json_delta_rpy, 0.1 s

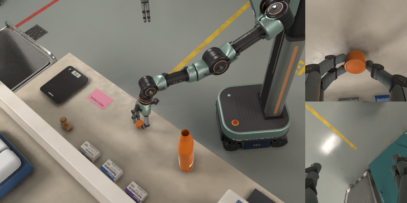R 657 -237 111, 0 0 -100, 0 100 0, 126, tips 0 -75 146, 12 74 147, -12 74 147. L 720 481 30, 28 16 -95, -50 87 0, 32, tips 0 25 145, 12 -25 146, -12 -24 146. Camera 562 1378 1378, 5 -60 -80, -99 4 -10

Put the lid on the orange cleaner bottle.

{"right": {"position": {"x": -0.4, "y": 0.0, "z": 11.5}}, "left": {"position": {"x": 0.0, "y": -0.3, "z": 11.7}, "grip": 0.13}}
